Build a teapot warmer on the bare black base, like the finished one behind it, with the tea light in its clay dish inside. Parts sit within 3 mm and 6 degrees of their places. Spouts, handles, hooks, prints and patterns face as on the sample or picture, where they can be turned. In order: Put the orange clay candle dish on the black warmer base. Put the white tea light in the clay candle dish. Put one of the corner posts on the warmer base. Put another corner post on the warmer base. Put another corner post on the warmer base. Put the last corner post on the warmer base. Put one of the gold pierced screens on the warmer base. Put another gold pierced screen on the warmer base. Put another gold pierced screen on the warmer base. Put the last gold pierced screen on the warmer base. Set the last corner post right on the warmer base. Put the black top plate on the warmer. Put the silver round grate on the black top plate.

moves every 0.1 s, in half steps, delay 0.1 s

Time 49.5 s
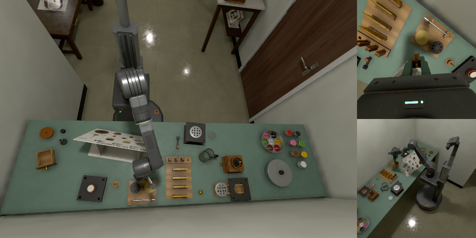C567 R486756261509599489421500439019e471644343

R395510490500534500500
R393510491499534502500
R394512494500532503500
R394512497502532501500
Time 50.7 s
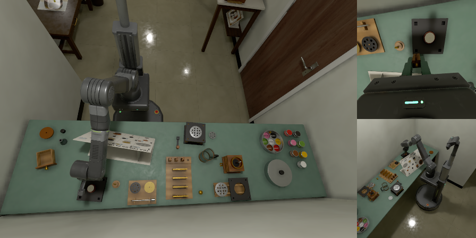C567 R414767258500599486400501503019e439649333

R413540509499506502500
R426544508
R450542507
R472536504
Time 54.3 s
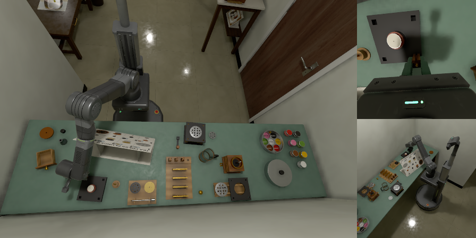C567 R391788260498599485400500508019e425663324

hold
R502498504
hold
hold
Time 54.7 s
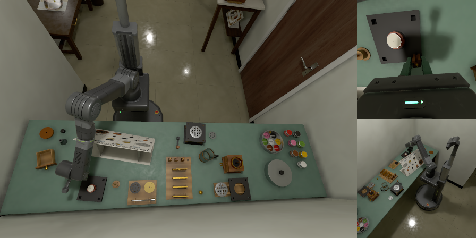C567 R391788260499599486400500508033e425663324

R502498501
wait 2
R502492501
R502484501
R502474501
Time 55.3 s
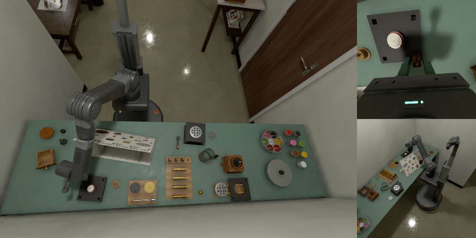C567 R391787260499599486400500508033e425663324

R502464501
R506456502
R513454503
R536460502
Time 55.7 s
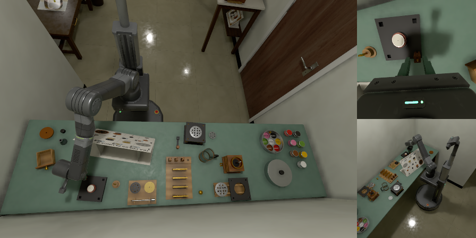C567 R392779260499599486400500508033e426659327

R560464501
R581462499501500498500
R594460499
R600460498503498500500
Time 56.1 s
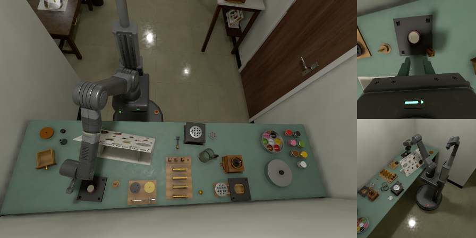C567 R406770260499599487400500508033e433652331

R602460498503494500500
R605460495500486500500
R605462495498480499500
R606462493498476499500
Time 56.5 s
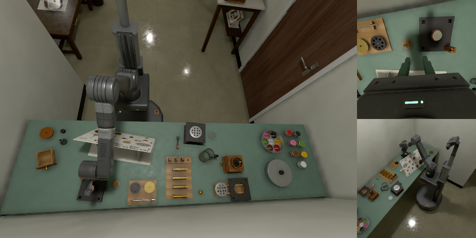C567 R429762258500599487400500501033e446646336

R604462492497472500500
R604462492496470499500
R605462495497468498500
R604462496494466498500
